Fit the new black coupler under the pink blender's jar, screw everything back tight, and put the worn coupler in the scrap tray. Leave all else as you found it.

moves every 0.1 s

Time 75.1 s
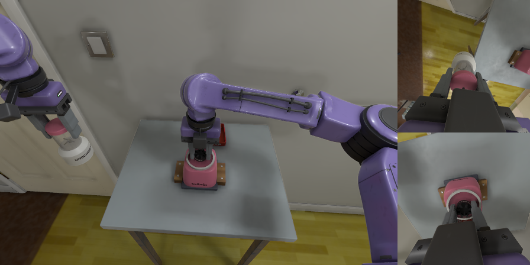C546 R500615335500600500402500518035e580564309 L418587331500600500600500500051e387527253

R500500500500570499500e498477496
R501500500500570500500
R501500500500570500500e497477495
R501500500500570499500
R501500500500570499500e495475493
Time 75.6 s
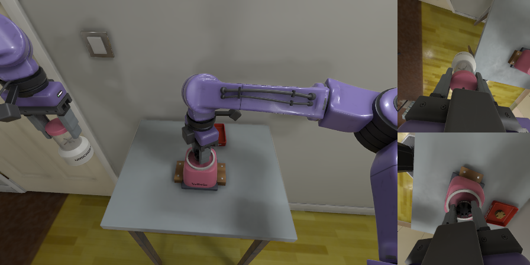C546 R501615335500600500465500594035e579554306 L418587331500600500600500500051e387527253

R501500500500570500500
R501500500500570500500e493476492
R501500500500570500500
R501500500499570500500e490476491
R501500499499570500500
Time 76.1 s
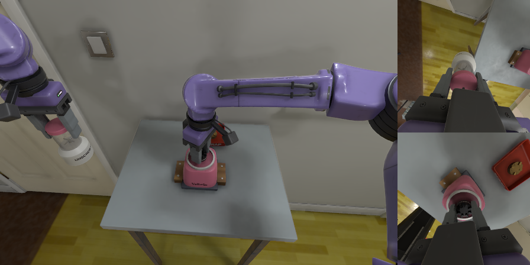C546 R501615335500600500562500578035e576543303 L418587331500600500600500500051e387527253

R501500499500570500500e488476489
R500500499499570500500
R500500499499570500500e485477488
R500500499500570500500
R500500499500570500500e482477486
